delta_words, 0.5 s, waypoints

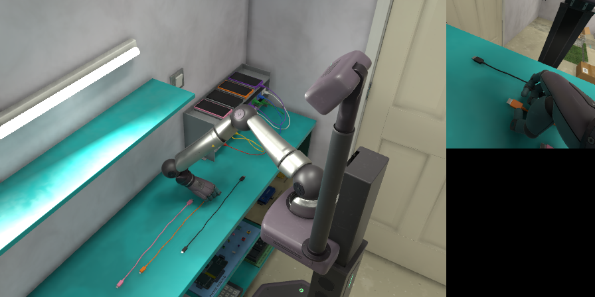R -41 1350 1321, 19 90 40, 90 0 -43, 14, tips 17 27 106, 17 67 108, 6 44 74, -10 40 66, -22 39 60. Base. Camera 2165, 1 64 77, 100 -1 0

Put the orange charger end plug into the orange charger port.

R right 2 down 21 away 3 open 1t500499500i500500500m500500500r500500500l500500500
